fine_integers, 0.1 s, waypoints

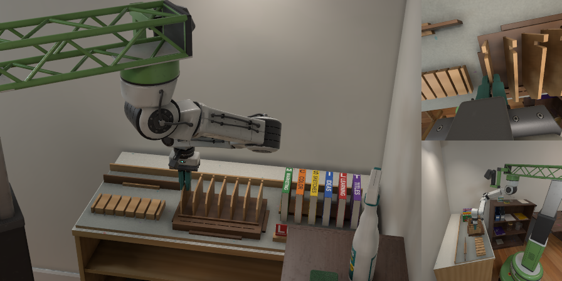R 561 338 113, 0 0 -100, 80 -60 0, 9. Base. Camera -151 -1291 1260, 39 79 -48, 89 -45 0
56066,33810,11321,28084,13984,-11,914,0,0,0

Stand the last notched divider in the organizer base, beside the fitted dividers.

56013,33794,11356,28066,13985,4,1989,28,-22,3
